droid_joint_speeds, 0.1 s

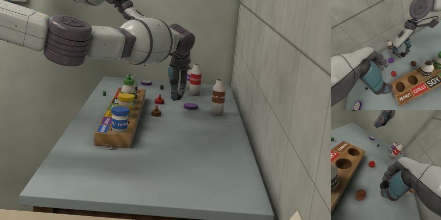R joints 102 -2 -84 60 93 -55 -32, 762 326 79, 0 1 -100, 7 100 1, 28, tips 22 34 153, 33 82 154, 9 82 154. L joints 140 95 -116 125 70 -56 45, 586 450 203, 1 -16 -99, -100 -9 0, 63, tips 21 -16 153, 34 -100 155, 9 -100 154. Torso joints 455. Base. Camera 1040 -1432 554, -17 94 -29, 98 20 7

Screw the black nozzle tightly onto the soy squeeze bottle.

[0.23, 0.18, 0.00, 0.50, -0.01, -0.19, 0.47, 0.89, 0.000, 0.000, 0.000, 0.000, 0.000, 0.000, 0.000, 0.000, 0.000, -0.09, 0.01, -0.16, -0.21, 0.71, 0.65, -0.53, 0.47, 0.000, 0.000, 0.000, 0.000, 0.000, 0.000, 0.000, 0.000, 0.000, -0.001, 0.000, 0.000, 0.00]
